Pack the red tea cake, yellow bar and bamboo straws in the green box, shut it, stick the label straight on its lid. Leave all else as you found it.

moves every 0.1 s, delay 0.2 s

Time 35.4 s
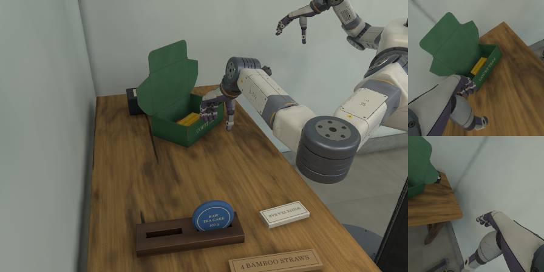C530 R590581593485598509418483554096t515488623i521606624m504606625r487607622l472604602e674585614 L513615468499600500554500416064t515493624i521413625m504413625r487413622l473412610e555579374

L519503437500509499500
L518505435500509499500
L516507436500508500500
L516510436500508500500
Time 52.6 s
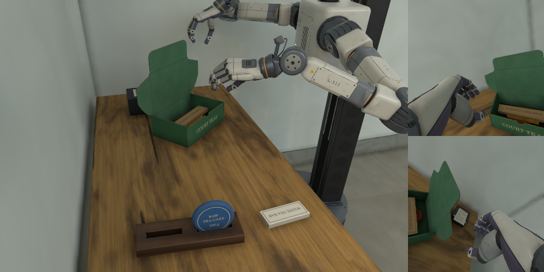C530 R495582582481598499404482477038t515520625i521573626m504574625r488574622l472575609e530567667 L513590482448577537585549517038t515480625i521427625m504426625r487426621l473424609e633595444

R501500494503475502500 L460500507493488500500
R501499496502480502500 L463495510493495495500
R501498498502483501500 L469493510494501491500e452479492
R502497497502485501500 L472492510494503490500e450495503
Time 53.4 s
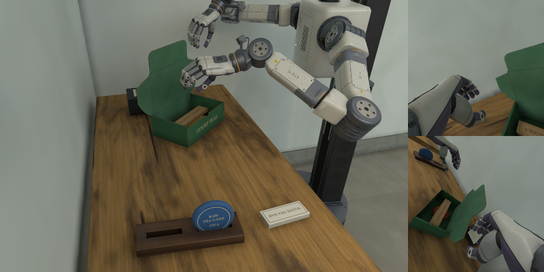C530 R497583575478597496436482425038t515520625i521573626m504574625r488574622l472575609e533571673 L489590485445582513582551527038t515480625i521427625m504426625r487426621l473424609e600602447

R502497496504473502500 L448484527491512479500e410482552
R501497495504470503500 L443487530491513477500
R500498495504469503500 L441493530490512478500
R498502495504470502500 L446500527491510481500
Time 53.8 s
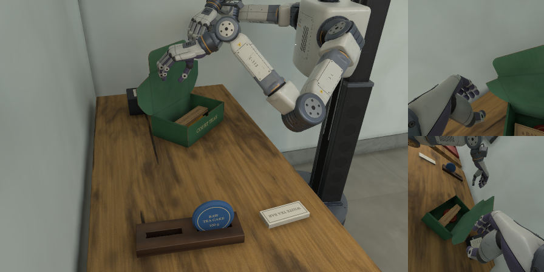C530 R497583574477597494462485409038t515520625i521573626m504574625r488574622l472575609e533571673 L472586493469595510595530511038t515480625i521427625m504426625r487426621l473424609e567602463

R497505494504469502500 L455504523493508486500
R494509493505469503500 L467506516495506490500
R491513492504469503500 L482505507
R489515493504471503500
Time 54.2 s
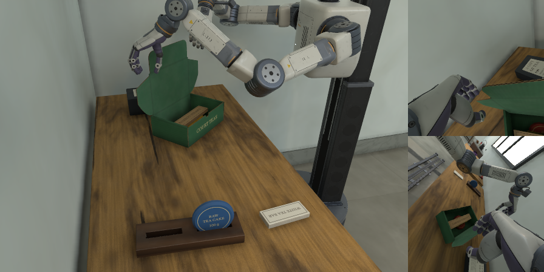C530 R496583572478597490504490401038t515520625i521573626m504574625r488574622l472575609e531573669 L452585505498600501600502493038t515480625i521427625m504426625r487426621l473424609e543583483

R490515494503476502500 L499501497500499501500
R493511496503483502500
R496506498502491501500
hold
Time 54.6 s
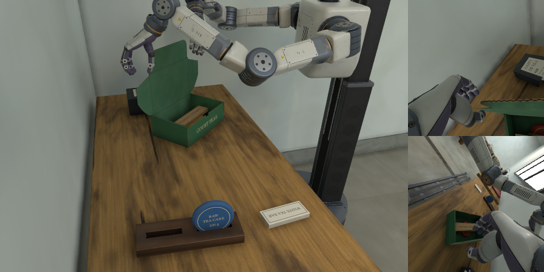C530 R493589569479597486541496409038t515520625i521573626m504574625r488574622l472575609e528575659 L448586507502600499600498491038t515480625i521427625m504426625r487426621l473424609e540579488

hold
hold
R501510500500500501500e502502506 L502510498501499501500
R501520500501500502500t500506500i500494500m500495500r500495500l500496500 L503520497501499502500t500495500i500505500m500505500r500505500l500504500
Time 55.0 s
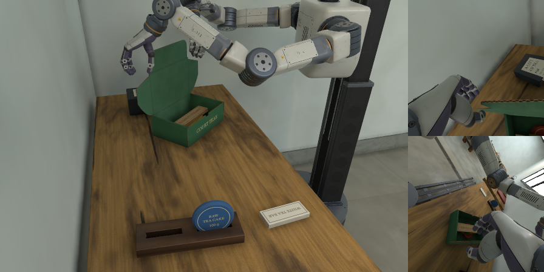C530 R492590568479597486549498413038t515520625i521573626m504574625r488574622l472575609e527575656 L448586507502600499600498491038t515480625i521427625m504426625r487426621l473424609e540579488

R501528500501500502500 L503528497
R500528499i500494500m500495500r500495500l500496500 L501528499t500495500i500505500m500505500r500505500l500504500
R500525500t500504500i500496500m500495500r500495500l500495500 L500526500501500500500t500495500i500504500m500505500r500505500l500504500
R500520500t500508498i500495499m500498499 L500520501t500491498i500504499m500503499l500505500
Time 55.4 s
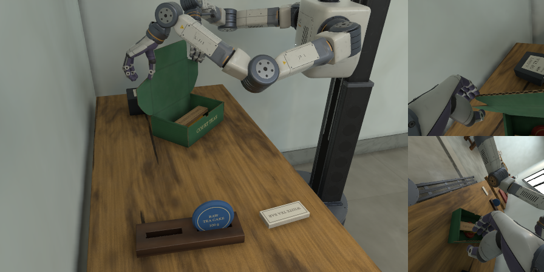C530 R492596568477597487549500413031t515524625i521569626m504570625r488570622l472573609e528578658 L448592506500600500600500492032t515477625i521430625m504430625r487429621l473427609e542584486

R500513500t500502500i500499500m500497500 L500512500t500497500i500502500m500502500
R501508500t500508498i500495499m500498499r500496500l500495500 L501507500500499500500t501492498i500505499m500503499r500504500l500505500
R502503499500504500500t501516495i500490497m500495499 L501503498501496500500t502484495i500509498m500505499
R504502497499509501500t503527489i499484494m500493497r500495500l500497499 L502502498502491500500t502480493i500511497m500506498r500504500l500504500
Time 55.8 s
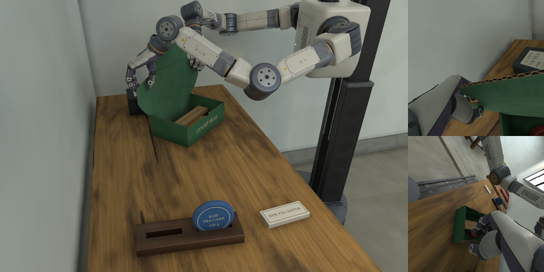C530 R492605568477597487549500413020t515530624i521564625m504566625r488566622l472568609e529582659 L448601506500600500600500492020t515470624i521435625m504434625r487434621l473432609e544590485

R506501495499513502500t503526489i499486495m500493498l501497499 L503500496503487500500t502476490i500512496m500506498r501504499
R508500493499516502500t503521490m500495498r500494498 L504500496503484500500t502478490i499509497m501505498
R508500492500519502500t503520491i500490497m500495499r501493497 L505500495504482500500t502479489i499506497r501506498l501503499
R507501491500520502500t503520490i500489496m500494498r501492497l500498500 L506500495504480501500t502478490i499507498m500506499r500505498
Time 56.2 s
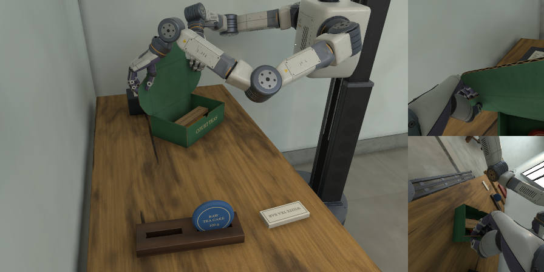C530 R493606567475596489540500408000t516542620i520554622m504560623r487564623l472565609e530584661 L449602505500600503600500502002t516460621i521446622m504440623r487435622l472435610e544591485

R507501490499521503500t503520491m500494499r501493498 L506500495504479501500t502479491
R506502490499521503500t503519492i499490497r500494498 L506500495504479501500i500507498r500504499
R505502489500521503500t504517493i499492497m501495499 L507501496505478501500t502480491i500506498m500506498r500503499l500500501
R504502489500521502500t504516493i500493497 L507501497504478501500t502483493i500504499m501504499
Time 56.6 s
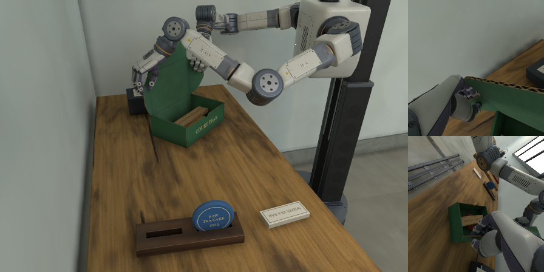C530 R496606564470595495516500401000t515542621i521553623m504559624r487563622l472566609e530583663 L452602504497600507596501527000t516460622i520447622m504441624r488436621l472438609e546594484

R503502488500522503500t504515494i500494498m500497499r501494498 L507501498504479502500t502485494i500503499r500502500
R501502488500522503500t504514495i500495499e495495486 L507501499504479502500i500502499l501502499
R500502488501521503500t503515494i500494498e494494482 L508501500504479502500i500503499
R498502488501521503500t504518492i500492497m500495498l499497500 L507501501503479502500t503483493i500504498m500506498
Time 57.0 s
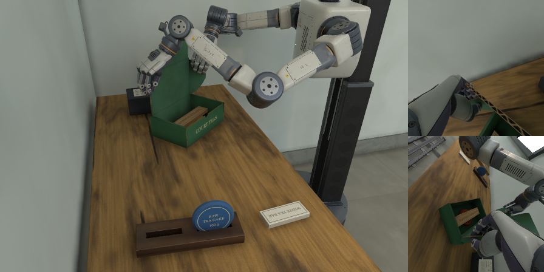C530 R498606559467594504488500401000t515541622i521553623m504559624r487563622l472566609e529582659 L454601503492599512585500552001t516460622i520448623m504441624r487435621l472437610e546596485

R498502487501521503500t504518492r500495498 L507501502503479503500t503481493i500506498r500504499l501500500
R496502487501522503500t504520491i499491496m501494498 L507501504503479503500t503479491i500508497m500507497l500499500
R495502487501521503500t504522490i499489496l499496499 L507500505503480503500t504477490i500509497m500508497r500504499e497503508
R494501488502521503500t504525488i499488494m500493497 L507500506503480503500i499510496e497502509
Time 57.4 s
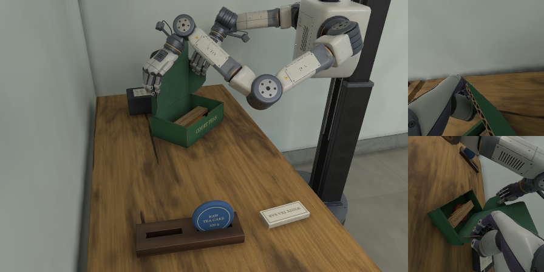C530 R498606555466593515461500408000t515541622i521553624m504558624r488562622l472565610e526580651 L457602503485598513567500574000t516460622i520447623m505441625r487435622l472438609e546599487

R494501488502521503500i499487494m500493497 L506500506502480504500t503479490m500509497l501500500e496502511
R493501489502520503500t505526487i499485493m500492497l500498500 L506500507502480504500t503476488i499513494m500510496l501501500e495502513
R494501490502518502500t505526486i500484493 L505500506502482503500t504473486i500515493r500503499
R493501492502515502500t505527486i501483493l502498500 L504499507502485503500t504472485i500516493m500510496e495497508
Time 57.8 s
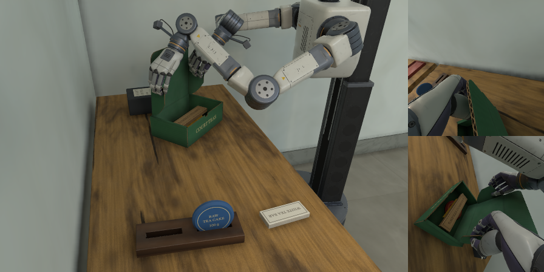C530 R496607550469591526437500423000t516542622i520554624m504558624r487561621l471562609e525578639 L460602505477597511544500590000t516458622i520446624m504442625r487437621l472438609e545600491

R495501493502513502500 L503499505501487504500r500502500l500501500e498481487
R502505493504507506500r500498499l501498500 L508502499504492507500m501510496e507487472
R509509492507502511500 L513505492507497510500e518504467
R513512492509498514500 L516508490509502513500
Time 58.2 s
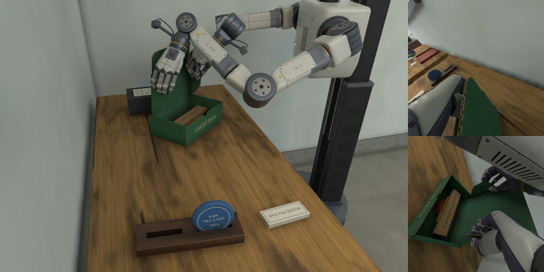C530 R494607547473590534421500438000t518542622i524553625m504556624r488558620l473560609e525576628 L461602508470595507524500597000t517458623i526448624m503443625r487438621l472439609e544599493

R512512493510497514500 L515507490509503514500
R511513494509497513500 L514509491509502514500t504471484i492515492l500501500
R511514494510498513500 L513509491509502514500
R511515495510498513500 L513511491509502514500
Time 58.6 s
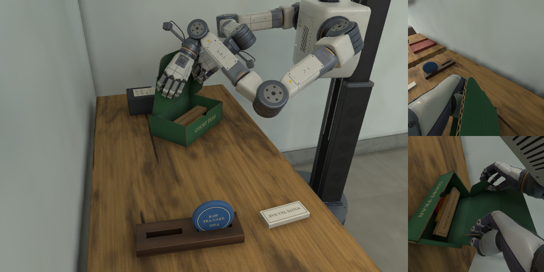C530 R497610545459580543421493439000t518542622i524553625m504556624r487558620l473559609e526576622 L466604505455588516523494597000t517458623i527448624m504443625r487439621l472439609e552603481

R511516495511497513500i495483491l500499500 L512511491508503514500i491516491l501501500
R511517497511495512500e505513487 L511513491507504515500
R510517499512493511500e505520492 L510513491506506516500
R511518500513492510500e505522495 L510514491505507517500
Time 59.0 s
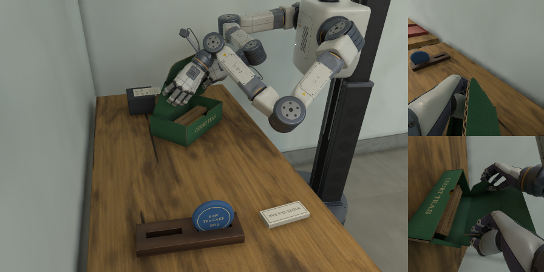C530 R501614543444565551425487436000t518542622i525553624m504556624r487558620l473559609e527576615 L470608501440575527528487595000t517458623i527448624m504443625r487439621l472440609e565613473

R509518500514492511500e505520496 L509515491505508517500
R508519501515493511500e506520495 L508516491504508517500
R507518501514493509500t502528485i494483491r501499500l501499500e506519496 L507515492504507516500t505478489i497514493m500508496
R505512501509496506500e504512497 L505510495503504510500t502492497i499505498m500503499l501500500
